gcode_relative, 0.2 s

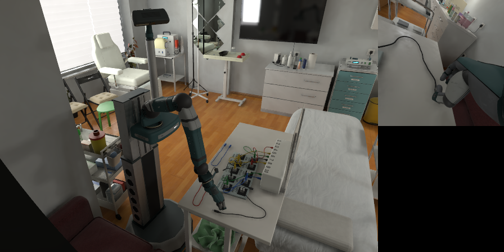R 613 -124 891, 7 14 -99, 89 -46 0, 7, tips 17 31 106, 18 63 108, 6 44 74. Base. Camera 1026 -962 1915, -51 71 -49, 82 57 -3

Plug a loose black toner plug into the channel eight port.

G91 G1 X27.9 Y-10.4 Z-10.6 A-2.9 B1.4 C3.4 S1.1
M100 (index) -0.8 -1.0 0.1
